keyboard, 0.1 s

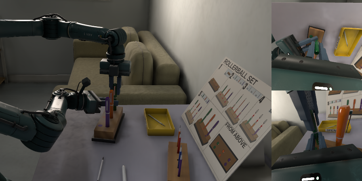R -64 468 983, 88 19 43, 44 -2 -90, 13. L -60 423 986, 0 100 0, 99 0 -11, 15. Base. Camera 548, 2 39 92, 100 -5 0

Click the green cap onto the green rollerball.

R> x13 L> x15
